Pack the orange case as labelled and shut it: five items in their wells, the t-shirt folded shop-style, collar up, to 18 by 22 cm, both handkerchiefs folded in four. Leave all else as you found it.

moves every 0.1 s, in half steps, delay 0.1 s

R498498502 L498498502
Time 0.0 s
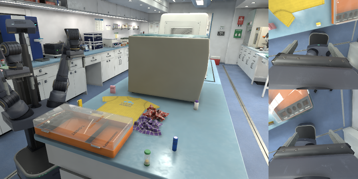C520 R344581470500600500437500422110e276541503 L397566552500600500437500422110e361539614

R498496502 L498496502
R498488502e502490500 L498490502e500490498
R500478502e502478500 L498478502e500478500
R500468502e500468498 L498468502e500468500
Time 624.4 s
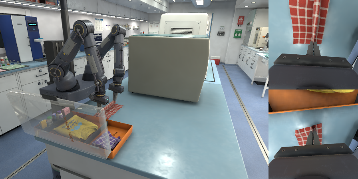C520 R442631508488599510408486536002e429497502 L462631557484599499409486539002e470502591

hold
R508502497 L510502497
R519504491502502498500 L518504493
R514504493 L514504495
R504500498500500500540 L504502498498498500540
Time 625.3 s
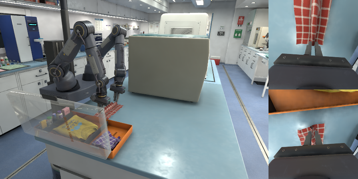C520 R445632507489599510408486537027e430498501 L465632556485599499409486538025e471503591

hold
R498498502
hold
hold
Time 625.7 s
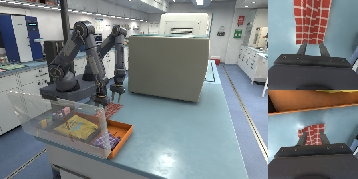C520 R445632507489599510408486537045e430498501 L465632556485599499409486538044e471503591

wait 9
R498486498498500498500 L502486502
R500470496498500496497 L504470504500500498497
R498456496498500494500 L504456506498500494500
R498446494497500492500 L503446508497500492500
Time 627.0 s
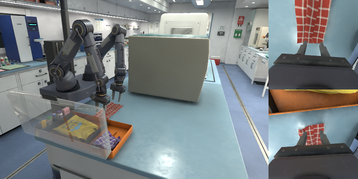C520 R445628506491599510408488537045e424494502 L466628556486599498408488538044e468499594

R499442492495500490500 L503442510497500492492
R497446492495500492500 L503446508497500492488
R494458496496500494500 L502458506497500492500
R496474498498500496500 L500474504
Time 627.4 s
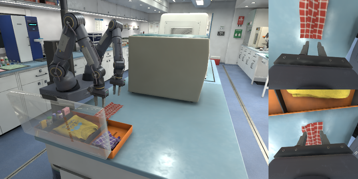C520 R444616504498600506407495538043e412486504 L467616558492600496408495538029e461491602

R498486500500500498488 L500486502
hold
hold
hold
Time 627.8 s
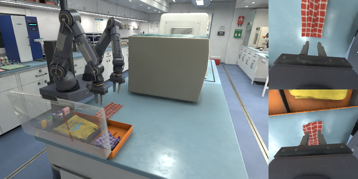C520 R444614504499600506407497538030e410485504 L467614558493600495408496538029e460490603

hold
hold
R493506508498500498497 L492506499500500498497
R491516513496500498500 L484516495500500496500
R489524521496500498500 L479524491500500494500
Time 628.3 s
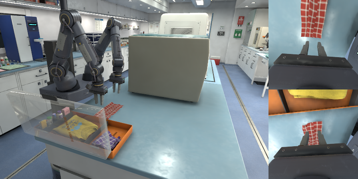C520 R443616506500600505407498538027e412485505 L465616557495600495408497538026e459490600

R486530525496500498493 L475532490502500494500
R486536525494500496500 L475536490502500494493
R486538523494500496495 L477538490503498492489
R491540519494500496500 L482538493501498492500
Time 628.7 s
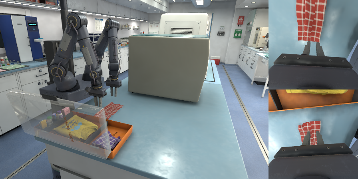C520 R441624511502600501407502538015e421488511 L460624555500600497407501538015e456493588

R493542516 L484540493501500492497
R497542512496502498500 L490544495502500494500
R497544508496502498500 L494544496502500496500
R500540506 L496540496
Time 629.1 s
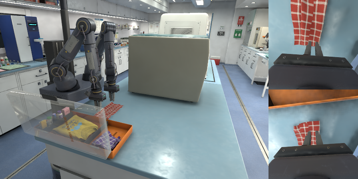C520 R440634513504600498408504538015e432496516 L459634554504600499407504538012e452498574

R500532504500500498497 L498532498
R500524504 L498524500
R500518502 L498518502
R498508502
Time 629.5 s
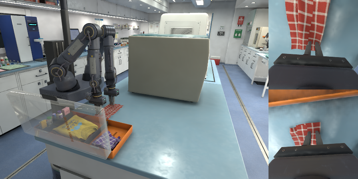C520 R440639513504600498408505538012e438502516 L459639553504600499407504538012e452503569

R498502502
hold
hold
L500500500
hold
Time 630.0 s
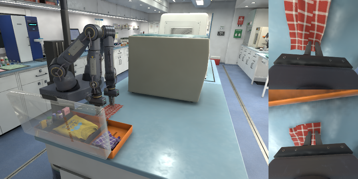C520 R440639513505600498408505538012e438502516 L459639553504600498407504538012e452503568

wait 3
R498500500 L498500502
hold
R498502502 L498502502
hold
R500502502
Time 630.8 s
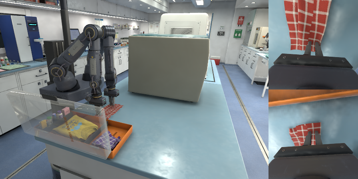C520 R440639513504600498408505538012e438502516 L459639553504600498407504538012e452504568

R500502500500500500507 L500502500500500500506
R504500500 L504502500
R506500498500500500513 L506500498500500498512
R506500498 L506500498
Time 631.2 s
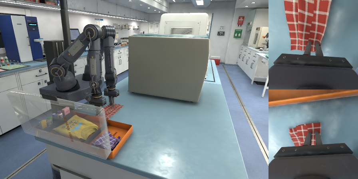C520 R441639513504600498408505538013e438502515 L459639553504600499407504538024e453504568

R504500498498500500512 L504502498500500500506
R504500498 L506500498
R506500498500500500506 L506500498498500500506
R506500496 L506500498
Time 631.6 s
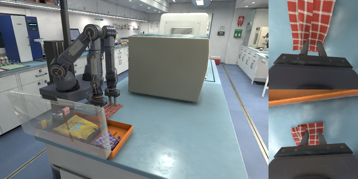C520 R442639513504600498408504538037e438502516 L461639553504600498408504538037e454504569

R504500498500500498506 L504500498500500498506
R506500498 L506500498
R506500498500500500506 L506500498500500500506
R506500498 L506500496
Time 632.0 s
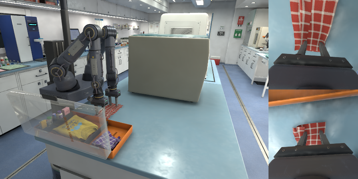C520 R444639512504600498408505538049e438502515 L462639552504600499408505538048e455504570

R506500498500500500506 L506500498498500500506
R506500498 L504500498
R504500498498500498506 L504500498500500498506
R504500498 L506500496
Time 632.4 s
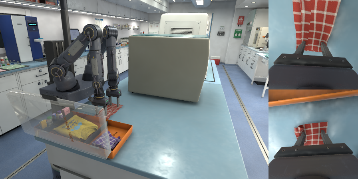C520 R445639511504600498408504538061e438502515 L463639552504600498407504538060e456504570

R504500500500500500506 L506500498500500500506
R506500498 L506500498
R504500498
R502500500
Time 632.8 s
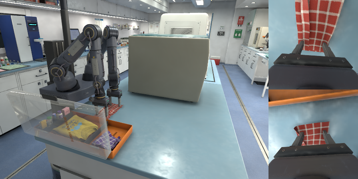C520 R446639511503600498408504538067e438502514 L465639551504600499407504538067e458505571

L500500500
hold
hold
L498488502
L498478502498500498490
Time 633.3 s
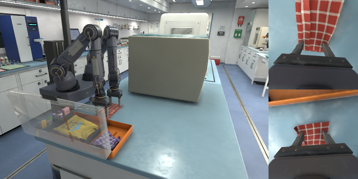C520 R446639511504600498408504538067e438502514 L465637551504600498407504538067e457504572

L496474502498500498490
L496476502500500500460
L492484503502500502460
L492490505502500504460
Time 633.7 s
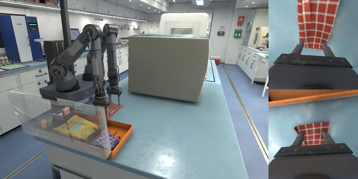C520 R446639511504600498408504538067e438502514 L464634551504600498407504538056e456500575

L492496503502500504464
hold
hold
L498500502500500500486
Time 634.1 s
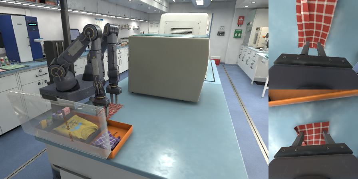C520 R446639511504600498408504538067e438502514 L463633551502600499407502538016e457500576

hold
hold
L500500502
L500502502
L500506500
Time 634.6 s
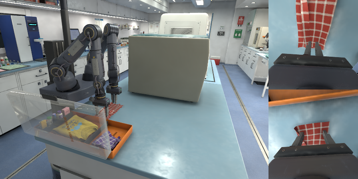C520 R446639511504600498408504538067e438502514 L463634552502600499407502538013e457500576

L498508500
L498510502
L498510502
L500508500
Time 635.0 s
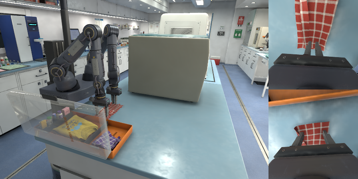C520 R446639511504600498408504538067e438502514 L463636552502600499407502538013e458502574

hold
hold
L498498502
L496498502
L490502505
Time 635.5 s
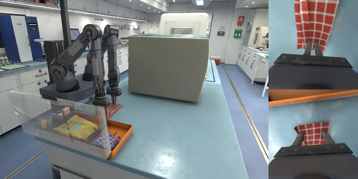C520 R446639511504600498408504538067e438502514 L463636551502600499407502538013e458502574

L485506509500500502500
L488510507
L496512504
L498508502
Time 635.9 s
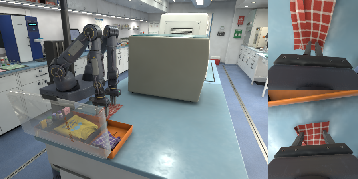C520 R446639511504600498408504538067e438502514 L461639553501600499407501538013e458504572

L498504500
hold
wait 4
L500500502
R500502500 L500502502
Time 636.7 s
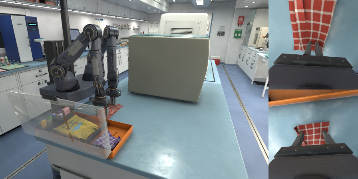C520 R446639511504600498408504538067e438502514 L461639553501600499407501538013e458504572

hold
L498502500500500500506
R500500502 L500502500
L504502498500500500512
L506502496
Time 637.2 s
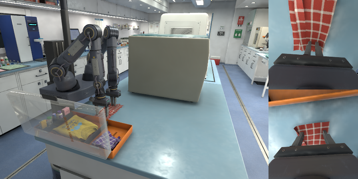C520 R447639511504600498408504538067e438502514 L462639553501600499407501538013e458505572

L506500498500500500518
L506500498
L506500498500500500524
L506500498
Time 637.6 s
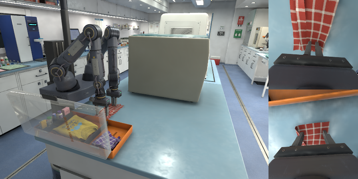C520 R447639511503600498408504538067e438502514 L463639552501600499407501538020e460505573

L504502498500500498516
L504502498
R498502500 L504500498500500500506
L506500498
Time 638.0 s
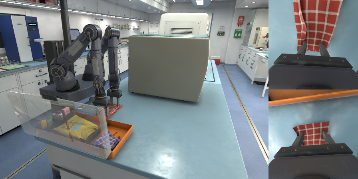C520 R446639511504600498408504538067e438502514 L464639551501600500407501538048e460506573

R500500500500500498506 L506500498498500500506
R502500500 L506500498
R504500498498500498512 L504502498500500498506
R506500498 L506500498
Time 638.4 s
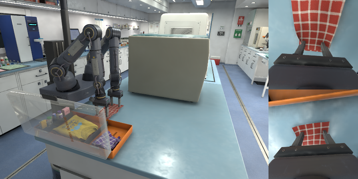C520 R447639511504600498408505538067e438502514 L466639551501600500407501538061e461506574

R506500498500500500518 L506500498500500500506
R504500498 L506500498
R504500498500500498506 L504500498500500500506
R506500498 L504500498
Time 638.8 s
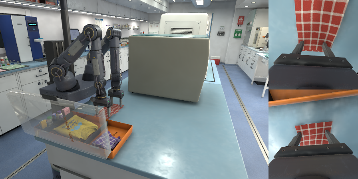C520 R448639510504600498408504538091e438502513 L467639550501600500407501538072e462506574

R506500498 L504500498
hold
hold
L500500500
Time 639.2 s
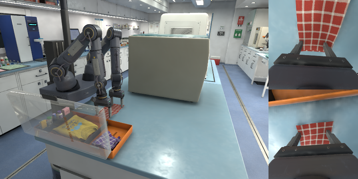C520 R449639510504600498408504538091e438502513 L468639550501600500407501538073e463507575

hold
R500498500 L500498502
R500482500 L498484502498500498500
R498466500500498500496 L498466504
R498456502500490500500 L498452506
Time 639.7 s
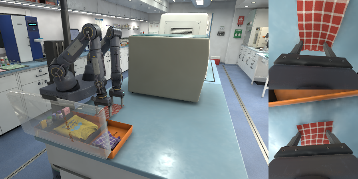C520 R449634510504600498407504537091e435499513 L468634550502600499407502538073e462503577

R498456504498480502493 L499448512498496500500
R500462506498472502500 L501454520498492502500
R501470510500466502496 L500462526498492502500
R501478512500464502500 L498470530498492502500
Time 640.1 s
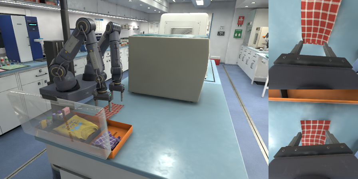C520 R450627511503600499401503515081e428493514 L469625554501600497406502533073e460496587

R503480514498464502496 L498472536498492502500
R503482516500466502500 L497474540498492502500
R503486518500466502495 L495476542498490502500
R503490516500466502500 L495478540498490502500
